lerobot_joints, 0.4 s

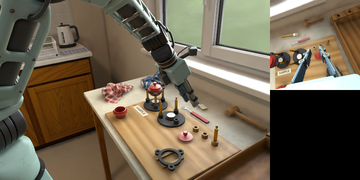R joints 63 34 65 112 -67 37 -121, 590 -136 185, 48 -15 -86, -31 -95 -1, 34. Torso joints 325. Camera 37 -474 529, 60 68 -42, 73 -68 -8
{"j1.pos": 63.3, "j2.pos": 34.4, "j3.pos": 65.3, "j4.pos": 112.0, "j5.pos": -67.4, "j6.pos": 36.7, "j7.pos": -121.5, "grip.pos": 24, "t1.pos": 324.5}

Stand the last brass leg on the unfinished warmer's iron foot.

{"j1.pos": 60.0, "j2.pos": 41.1, "j3.pos": 55.6, "j4.pos": 106.2, "j5.pos": -74.6, "j6.pos": 35.5, "j7.pos": -116.8, "grip.pos": 24, "t1.pos": 324.3}
